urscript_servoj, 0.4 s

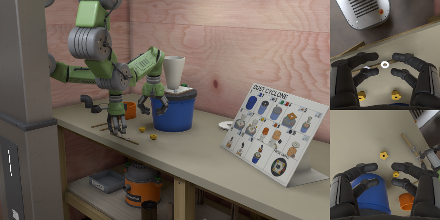R joints -20 -23 55 69 43 -114 -78, 446 -37 124, 10 14 -98, -72 69 2, 25, tips 18 -21 131, 18 20 130, -18 21 130, -18 -21 130. L joints -21 -41 65 57 30 -97 -60, 347 95 24, 0 0 -100, 35 94 0, 25, tips 18 21 131, 18 -20 130, -18 -20 131, -18 20 131. Torso joints 819. Base. Camera -667 -1256 594, 67 69 -27, 72 -70 0
servoj([-0.3532, -0.3964, 0.9671, 1.1958, 0.7497, -1.9830, -1.3567]) # right
rq_move(205) # right
set_thumb([0.018, -0.021, 0.131]) # right
set_index([0.018, 0.020, 0.130]) # right
set_middle([-0.018, 0.021, 0.130]) # right
set_ring([-0.018, -0.021, 0.130]) # right
servoj([-0.3663, -0.7195, 1.1366, 0.9951, 0.5171, -1.6959, -1.0464]) # left
rq_move(205) # left
set_thumb([0.018, 0.021, 0.131]) # left
set_index([0.018, -0.020, 0.130]) # left
set_middle([-0.018, -0.020, 0.131]) # left
set_ring([-0.018, 0.020, 0.131]) # left
set_torso([0.819])
set_base([0.000, 0.000, 0.0000])

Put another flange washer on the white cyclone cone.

rq_move(204) # right
set_index([0.018, 0.021, 0.130]) # right
servoj([-0.3659, -0.6784, 1.0836, 0.9617, 0.4914, -1.6353, -1.0718]) # left
set_thumb([0.018, 0.020, 0.130]) # left
set_ring([-0.018, 0.020, 0.130]) # left
set_base([0.000, 0.000, -0.0001])
